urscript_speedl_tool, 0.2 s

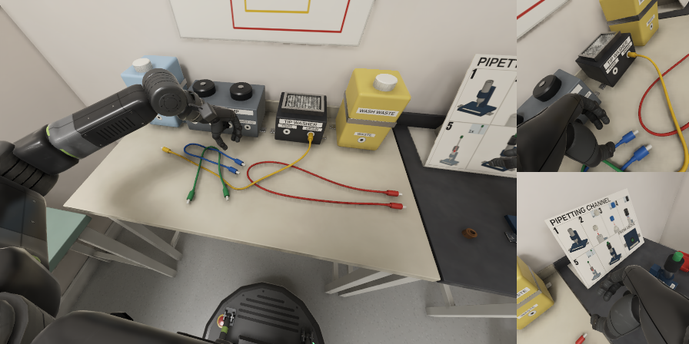R 439 271 222, -31 76 56, 93 13 34, 29, tips 15 25 124, 24 69 125, 6 69 125, -10 41 66, -22 39 60. L -95 398 413, 11 99 -9, -63 0 -78, 28, tips 15 -25 124, 24 -69 125, 6 -68 125, -10 -40 66, -21 -39 60. Base. Head 12 46. Camera 483, -2 80 60, 100 3 0

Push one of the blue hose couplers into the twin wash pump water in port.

speedl(in_tool([0.000, 0.000, 0.000, 0.00, 0.00, 0.00]), a=5) # right
rq_move(178) # right
set_thumb([0.000, 0.000, 0.000]) # right
set_index([0.000, 0.000, 0.000]) # right
set_middle([0.000, 0.000, 0.000]) # right
set_ring([0.000, 0.000, 0.000]) # right
set_little([0.000, 0.000, 0.000]) # right
speedl(in_tool([-0.012, 0.000, 0.077, 0.00, 0.00, 0.00]), a=5) # left
rq_move(179) # left
set_thumb([0.000, 0.000, 0.000]) # left
set_index([0.000, 0.000, 0.000]) # left
set_middle([0.000, 0.000, 0.000]) # left
set_ring([0.000, 0.000, 0.000]) # left
set_little([0.000, 0.000, 0.000]) # left
set_base([0.000, 0.000, 0.00])
set_head([0.00, 0.00])
